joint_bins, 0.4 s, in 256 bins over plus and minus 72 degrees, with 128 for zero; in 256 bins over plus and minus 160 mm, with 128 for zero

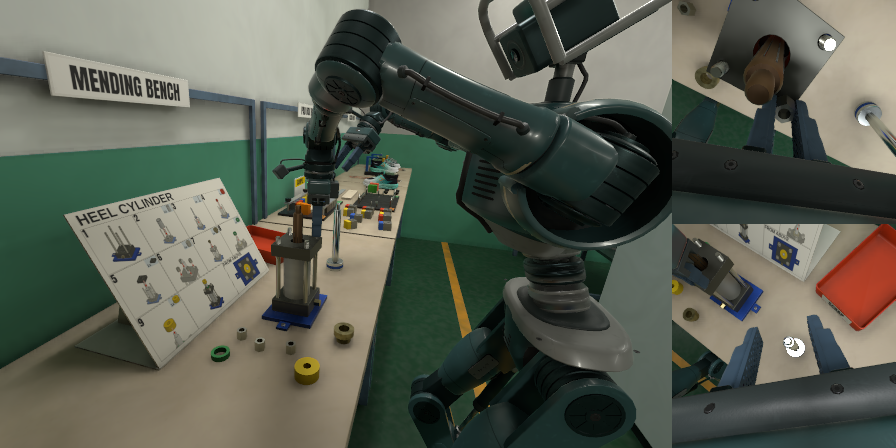R joints 103 75 -85 119 -79 63 1, 458 -233 316, 45 45 -77, 71 -70 0, 46. L joints 114 8 -118 87 -63 69 87, 456 -2 194, 0 1 -100, 31 -95 -1, 17. Torso joints 407. Base. Camera 255 674 430, 22 -93 -30, -97 -24 5

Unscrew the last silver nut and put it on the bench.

128 128 128 128 128 128 128 106 131 127 126 128 131 127 140 0 128 128 128 128
